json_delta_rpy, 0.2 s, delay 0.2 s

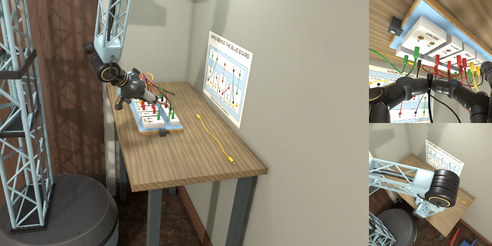R 428 -184 129, 59 48 -65, -65 76 -2, 3, tips 0 -15 158, 30 95 176, 0 11 160, -30 99 175. Camera 265 -1342 616, 24 86 -44, 97 -23 8

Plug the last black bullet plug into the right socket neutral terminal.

{"arm": {"position": {"x": -0.4, "y": -0.4, "z": -7.4}, "grip": 0.00}}
